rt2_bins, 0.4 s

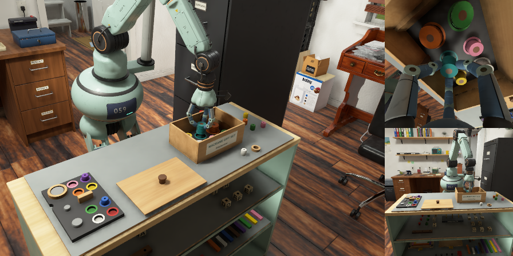R 442 154 883, 0 0 -100, 54 -84 0, 33, tips 0 -24 147, 21 12 146, -22 13 146. Base. Camera 1260 -538 1506, -67 53 -52, 59 81 6

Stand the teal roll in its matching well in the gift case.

0 128 128 112 128 128 128 222 128 128 128 128 128 128 128 128 128 128 128 128
